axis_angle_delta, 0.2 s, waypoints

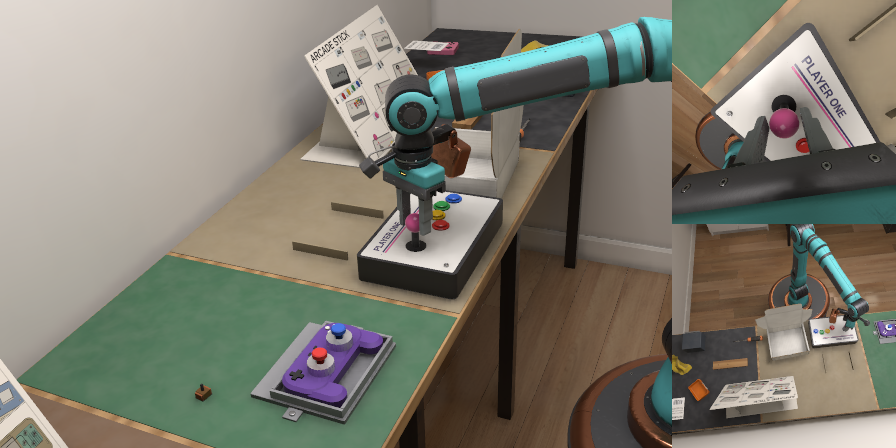R 481 360 957, 0 0 -100, 99 -16 0, 41. Base. Camera -313 1335 1680, 62 -61 -49, -73 -68 -8

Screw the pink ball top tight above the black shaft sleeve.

position: 0.0 0.0 0.0; rotation: 0.00 0.00 1.00 32.8
base: 0.0 0.0 0.0
